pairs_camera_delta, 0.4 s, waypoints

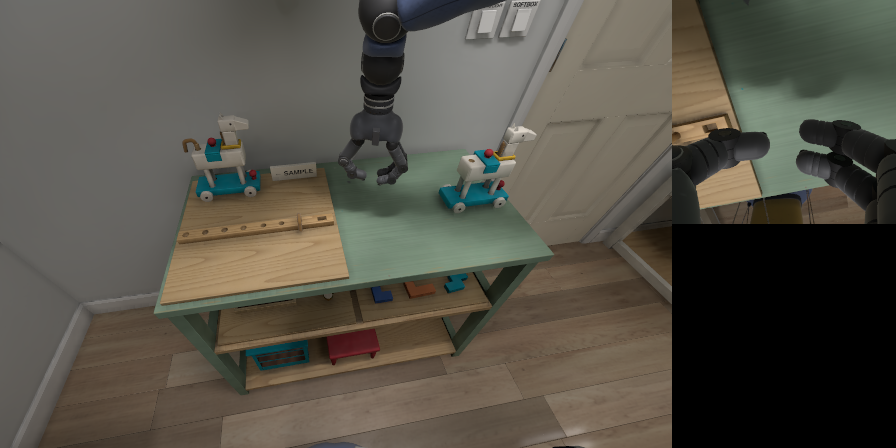R 87 -111 720, 1 69 72, 99 8 -9, 24, tips 0 -24 159, 15 22 160, -15 22 160. Camera 590, 0 -68 -73

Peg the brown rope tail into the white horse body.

position x=-123 y=+49 z=+9 rotation rx=+0.1 ry=-17.8 rz=-18.2 grip=-1 thumb thumb_x=+0 thumb_y=+1 thumb_z=-1 index index_x=+0 index_y=+0 index_z=+0 middle middle_x=+0 middle_y=+0 middle_z=+0
